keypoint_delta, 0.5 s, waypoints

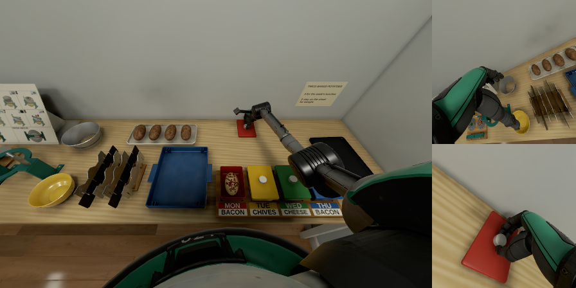R 182 581 618, 0 100 0, 0 0 100, 21, tips 15 27 124, 23 65 125, 6 62 125, -10 40 61, -21 39 55. L -483 124 271, 0 100 -1, 21 -1 -98, 96, tips 15 12 123, 21 -106 124, 4 -106 125, -13 -107 122, -28 -104 102. Base. Head -12 50. Camera 608, 0 77 63, 100 0 0

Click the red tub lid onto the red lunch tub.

R490438469501501515501501486t502522493i498489497m500489495r500501495l500501497 L500500500 B500500500
